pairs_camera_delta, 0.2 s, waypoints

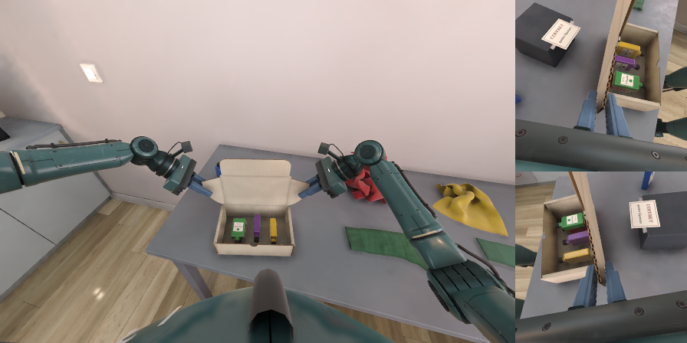R 138 63 570, -69 51 51, 3 -68 73, 14. L -154 58 577, 70 53 48, -1 68 -74, 14. Base. Head 3 42. Camera 570, 0 -74 -67

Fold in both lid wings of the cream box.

R: position x=+0 y=+0 z=+0 grip=-4 | L: position x=+0 y=+0 z=+0 grip=-3 | base forward=+0 left=+0 turn_left=+0.0 | head pan=+0.1 tilt=+0.0
